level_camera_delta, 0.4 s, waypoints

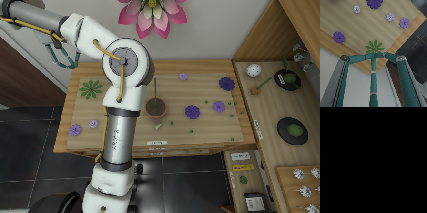R -363 526 427, -1 100 0, -99 -1 -15, 0, tips 0 -5 200, 5 3 200, -5 3 200. Base. Camera 1587, 2 91 40, 100 -2 0

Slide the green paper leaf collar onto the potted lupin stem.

R485500515500501499501t500502498i497498498m502498498 B500500500
